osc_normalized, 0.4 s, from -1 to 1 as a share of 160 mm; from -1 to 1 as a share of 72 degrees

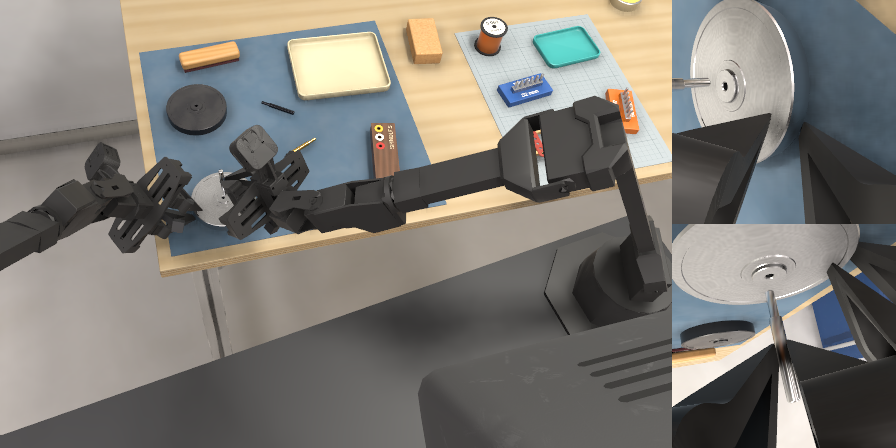R 403 36 69, 75 43 -50, -50 87 -1, 6. L 404 96 18, 20 -62 -75, -23 72 -66, 17. Camera -173 156 940, 45 -24 -86, -37 -93 7

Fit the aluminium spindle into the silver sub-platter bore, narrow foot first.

[0.001, 0.003, -0.015, 0.002, 0.000, 0.000, 0.85, 0.000, 0.000, 0.000, 0.000, 0.000, 0.000, 0.48]
